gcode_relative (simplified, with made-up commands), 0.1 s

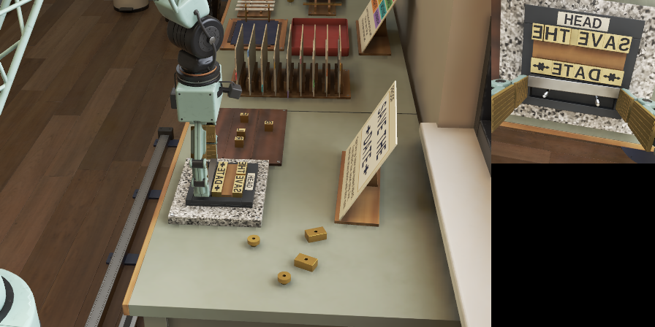R 554 -322 54, 7 0 -100, -99 -7 -7, 130. Base. Camera -830 -664 923, 84 15 -51, 17 -99 -2

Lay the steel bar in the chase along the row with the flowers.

G91 G1 X0.9 Y0.1 Z-2.0 A0.1 B1.0 C0.0 S121.3
